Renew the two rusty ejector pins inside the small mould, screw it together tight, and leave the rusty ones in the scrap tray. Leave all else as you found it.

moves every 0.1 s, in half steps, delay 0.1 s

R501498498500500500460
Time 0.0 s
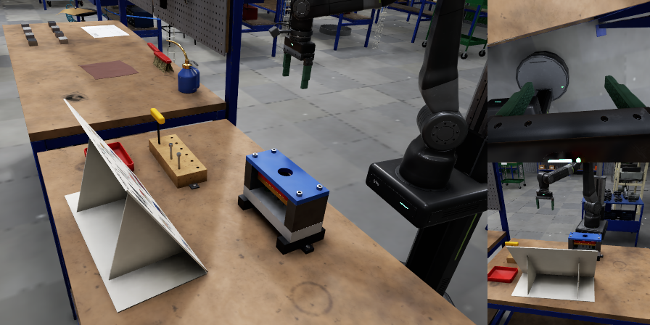C531 R546602547500600500461500592110e624508513

R504498487500506500460
R509498469500514500460
R516496441500526500500
R522492415500538500460
R527490395500546500460
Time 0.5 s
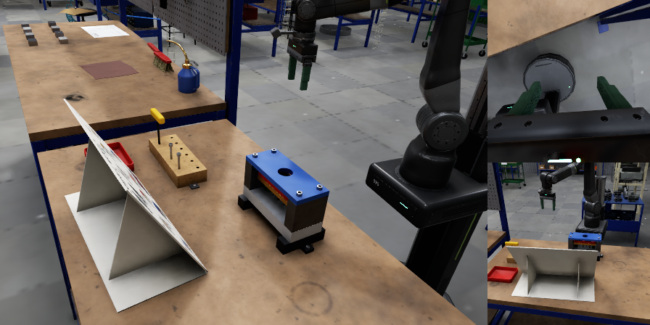C531 R548601536500600500479500598068e630507510

R531492384499552502460
R531492379499556502472
R531490379498556499500
R531490379498556499500
R532492377498556499500
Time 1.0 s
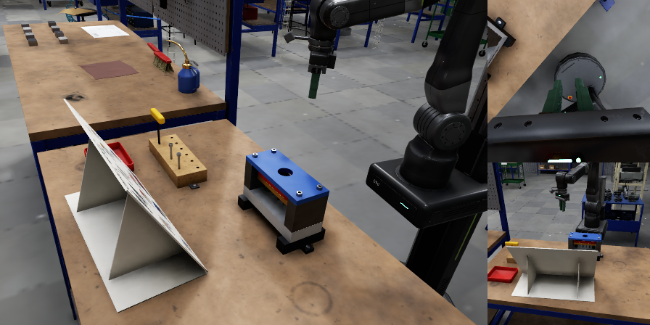C531 R555599508500600501523499597019e640505506

R532492377498556499500
R529492378497556501500
R529492378497556501500
R529492378498556499500
R529492378498556499500
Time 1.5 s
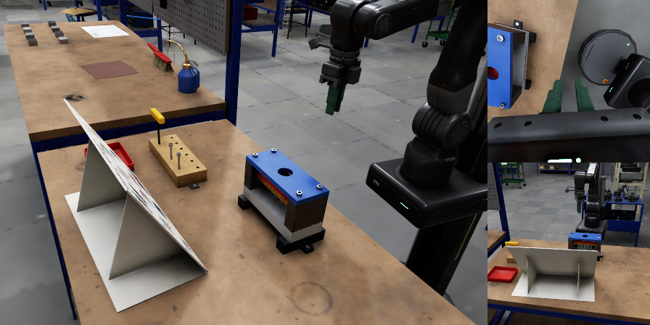C531 R564597473500600501572500570019e645505503

R529492378498556499500
R531490379497556501500
R530490376497556501500
R528492385498552499500
R525494396498546499500
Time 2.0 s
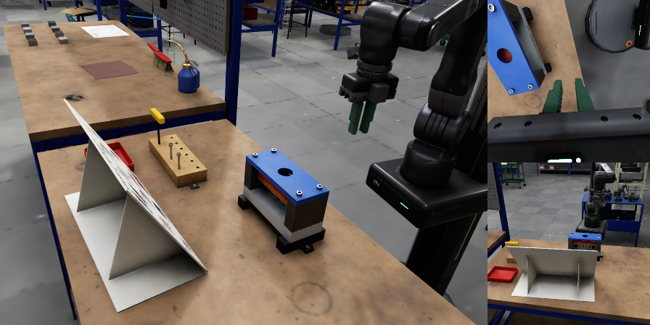C531 R571595444499600501595500530019e641506498

R519494420498536499500
R513496446498526499500
R505498471498514499500
R501498489497506501500
hold
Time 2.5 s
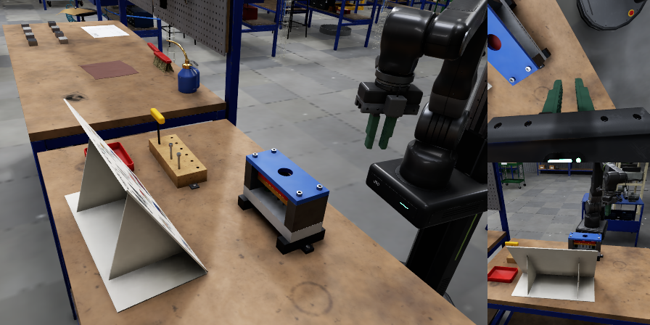C531 R574594428500600501600500506019e638507489

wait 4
R501498503
hold
hold
hold
B502497500
B507488500
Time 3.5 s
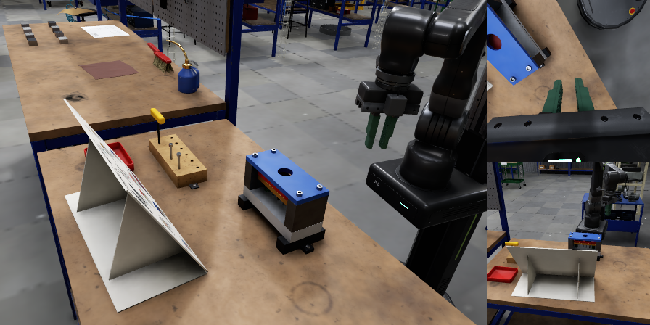C531 R575594428500600500600500505019e638507490

B514477500
B520465499
B526456499
B530450499
B532446499
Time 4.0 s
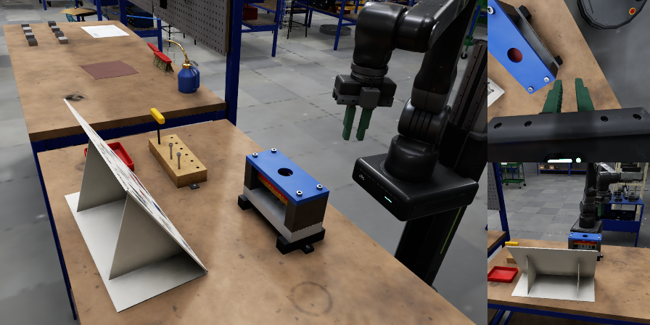C531 R559593440499600500600501505019e620507503

B532445499
B531446499
B529451499
B525458499
B519467499
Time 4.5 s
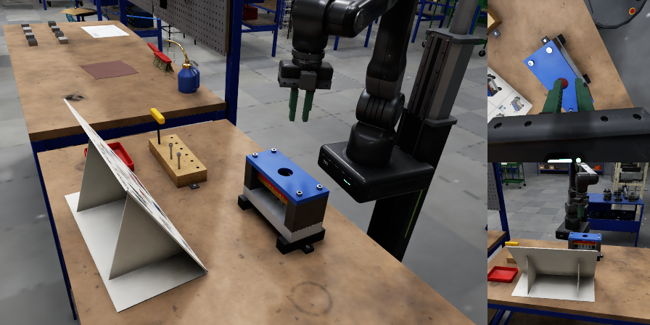C531 R533594459500600500600500505019e595507522

B513478499
B506490500
hold
hold
hold
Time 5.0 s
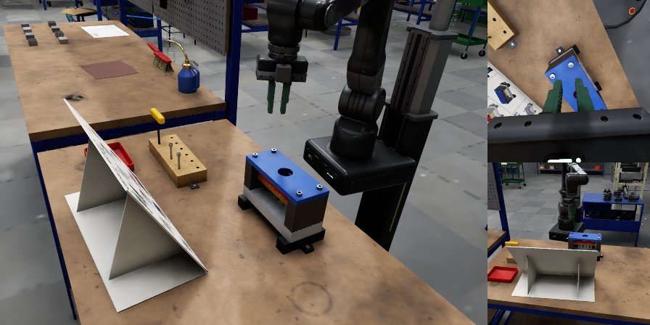C531 R526594465500600500600500505019e590507526

hold
hold
hold
R502514501
R500530500
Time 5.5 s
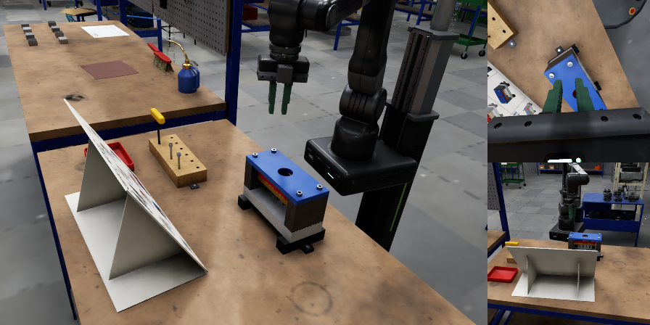C531 R526595465500600500600500505019e590507526

R501546498
R501552498
R502546501
R501530503
R501514503
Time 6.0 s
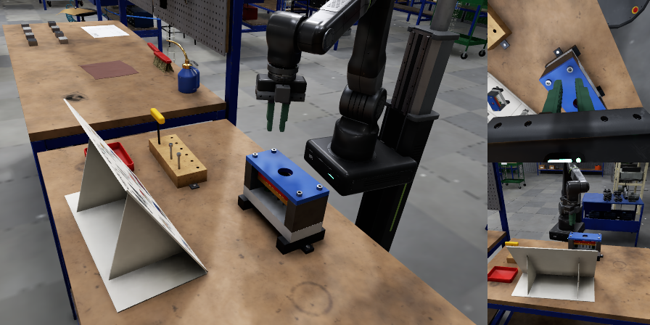C531 R526606464500600500600500505019e587508522

hold
hold
hold
R501512503
R503528504501500498500
R504538504
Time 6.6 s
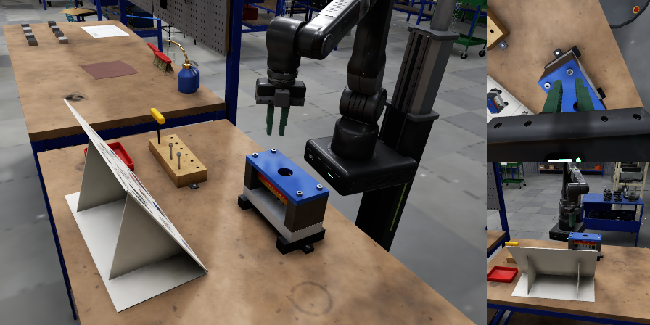C531 R526609464500600500600500505019e587508521

R503540504
R503538504
R503534504
R503528504
R501520503
